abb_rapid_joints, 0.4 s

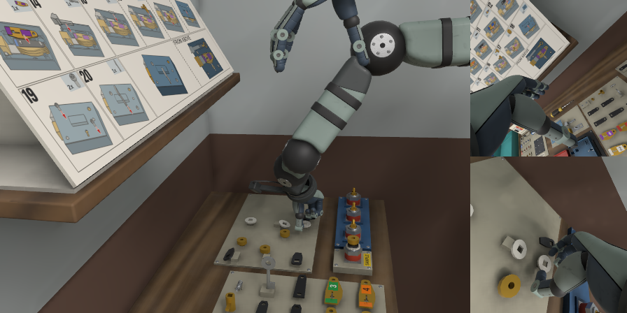R joints 96 4 14 67 59 -31 83, 489 -333 812, -1 0 -100, -41 -91 0, 19, tips 14 18 90, 14 61 91, 5 37 62, -8 34 55. L joints 164 1 45 100 42 -30 7, 487 21 1233, 0 0 -100, -100 0 0, 81, tips 13 10 103, 18 -89 104, 3 -89 105, -11 -90 102. Torso joints 775. Base. Camera 537 585 1320, 10 -93 -34, -99 -9 -6
T_ROB_R: MoveAbsJ [96.1,3.7,13.9,67.5,58.9,-30.7,82.9], vmax, fine, tool0;
T_ROB_R: g_MoveTo 18.5;
T_ROB_R: Set_thumb [13.7,17.5,90.5];
T_ROB_R: Set_index [13.9,60.8,91.4];
T_ROB_R: Set_middle [4.8,36.6,62.4];
T_ROB_R: Set_ring [-8.4,33.7,55.2];
T_ROB_L: MoveAbsJ [164.3,1.0,45.3,99.5,41.7,-30.3,6.6], vmax, fine, tool0;
T_ROB_L: g_MoveTo 80.6;
T_ROB_L: Set_thumb [12.6,10.3,103.3];
T_ROB_L: Set_index [17.7,-89.0,104.3];
T_ROB_L: Set_middle [3.3,-89.5,105.3];
T_ROB_L: Set_ring [-10.6,-90.1,102.1];
Set_torso [775.3];
Set_base [0.0,0.0,0.0];

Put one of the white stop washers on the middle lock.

T_ROB_R: g_MoveTo 9.9;
T_ROB_R: Set_thumb [14.3,22.8,90.5];
T_ROB_R: Set_index [14.5,52.9,91.4];
T_ROB_R: Set_middle [4.8,36.6,62.2];
T_ROB_R: Set_ring [-8.3,33.8,55.0];
Set_base [0.2,-0.2,0.0];
